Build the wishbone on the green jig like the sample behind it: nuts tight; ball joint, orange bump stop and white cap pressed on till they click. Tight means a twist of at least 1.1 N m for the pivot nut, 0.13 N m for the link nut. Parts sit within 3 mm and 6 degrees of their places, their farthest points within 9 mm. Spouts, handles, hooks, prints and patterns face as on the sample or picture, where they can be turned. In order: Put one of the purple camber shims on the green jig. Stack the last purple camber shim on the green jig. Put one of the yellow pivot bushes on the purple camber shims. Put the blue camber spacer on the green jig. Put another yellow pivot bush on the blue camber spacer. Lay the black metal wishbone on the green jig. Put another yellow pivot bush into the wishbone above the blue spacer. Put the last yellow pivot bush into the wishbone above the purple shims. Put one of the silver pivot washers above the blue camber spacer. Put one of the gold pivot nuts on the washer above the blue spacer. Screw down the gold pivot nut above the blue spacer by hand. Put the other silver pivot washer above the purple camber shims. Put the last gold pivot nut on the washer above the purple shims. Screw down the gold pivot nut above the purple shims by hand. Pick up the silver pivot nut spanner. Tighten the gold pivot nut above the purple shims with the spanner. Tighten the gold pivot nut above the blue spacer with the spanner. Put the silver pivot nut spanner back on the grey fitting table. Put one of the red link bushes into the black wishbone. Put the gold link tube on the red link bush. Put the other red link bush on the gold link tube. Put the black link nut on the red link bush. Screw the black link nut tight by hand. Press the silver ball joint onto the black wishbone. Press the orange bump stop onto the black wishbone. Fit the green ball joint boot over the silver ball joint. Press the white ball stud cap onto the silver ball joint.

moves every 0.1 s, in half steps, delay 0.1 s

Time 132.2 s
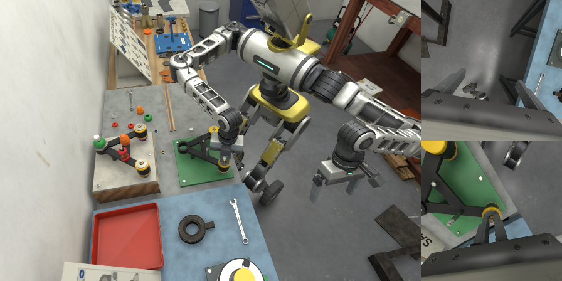C551 R518688380500600500599500486012e477629439 L593661330506597475403500478110e656631361

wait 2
R500500500500546500500
R500500500502590500500
R500500500502604500500
R500500500500606500500
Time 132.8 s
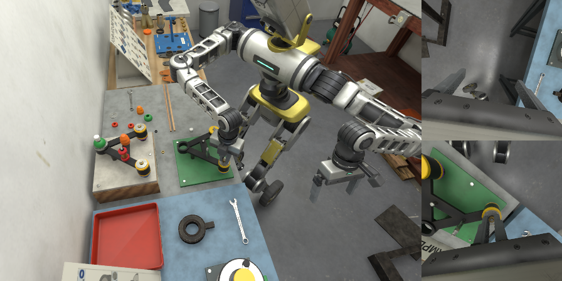C551 R518688380500600500578500438012e477629439 L593661330506597475403500478110e656631361

R500500500500606502500
R500500500500606500500e500508500
R500500498500606500500
R500500498500606500500
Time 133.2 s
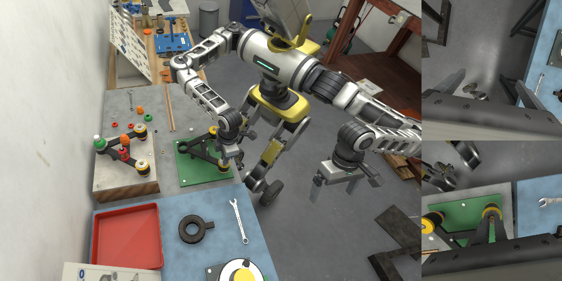C551 R518688380500600500509500400012e477630439 L593661330506597475403500478110e655632361

R500500498500608500500
R500500498500608500500
R500500498500606500500
R500500498500606500500
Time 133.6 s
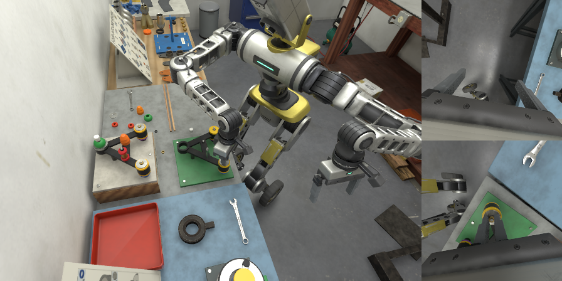C551 R518688379500600500434500424012e477631439 L592661330506597475403500478110e655632361

R500500498500606500500
R500500498500606500500e500512502
R500500498500606502500
R500500498500608502500
